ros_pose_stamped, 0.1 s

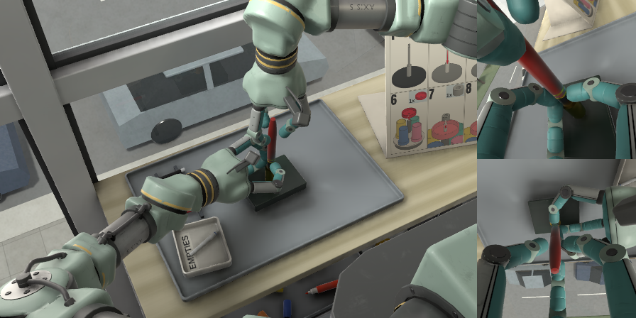R 519 22 162, 3 0 -100, 56 83 2, 23, tips 0 -20 146, 18 8 146, -16 12 146. L 529 18 70, 25 -91 -34, -96 -27 0, 6, tips 0 20 132, 5 -4 133, -5 -5 133. Base. Camera -8 326 832, 57 -26 -78, -44 -90 -2
right_pose: {position: {x: 0.5187, y: 0.0220, z: 0.1615}, orientation: {x: 0.294, y: 0.956, z: 0.006, w: 0.012}}
right_gripper: {position: 0.0235}
right_thumb: {thumb_x: 0.0000, thumb_y: -0.0197, thumb_z: 0.1461}
right_index: {index_x: 0.0184, index_y: 0.0078, index_z: 0.1462}
right_middle: {middle_x: -0.0156, middle_y: 0.0116, middle_z: 0.1458}
left_pose: {position: {x: 0.5286, y: 0.0185, z: 0.0703}, orientation: {x: 0.652, y: -0.494, z: 0.458, w: 0.348}}
left_gripper: {position: 0.0060}
left_thumb: {thumb_x: 0.0000, thumb_y: 0.0202, thumb_z: 0.1323}
left_index: {index_x: 0.0047, index_y: -0.0036, index_z: 0.1332}
left_middle: {middle_x: -0.0050, middle_y: -0.0046, middle_z: 0.1329}
base: {forward: 0.0000, left: 0.0000, turn_left: 0.000}

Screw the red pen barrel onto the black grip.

right_pose: {position: {x: 0.5186, y: 0.0220, z: 0.1611}, orientation: {x: 0.294, y: 0.956, z: 0.006, w: 0.012}}
right_gripper: {position: 0.0299}
right_thumb: {thumb_x: 0.0000, thumb_y: -0.0251, thumb_z: 0.1471}
right_index: {index_x: 0.0214, index_y: 0.0124, index_z: 0.1472}
right_middle: {middle_x: -0.0212, middle_y: 0.0123, middle_z: 0.1468}
left_pose: {position: {x: 0.5290, y: 0.0186, z: 0.0702}, orientation: {x: 0.652, y: -0.494, z: 0.458, w: 0.348}}
left_gripper: {position: 0.0101}
left_thumb: {thumb_x: 0.0000, thumb_y: 0.0042, thumb_z: 0.1223}
left_index: {index_x: -0.0153, index_y: 0.0084, index_z: 0.1132}
left_middle: {middle_x: 0.0130, middle_y: 0.0074, middle_z: 0.1139}
base: {forward: -0.0001, left: 0.0000, turn_left: 0.000}
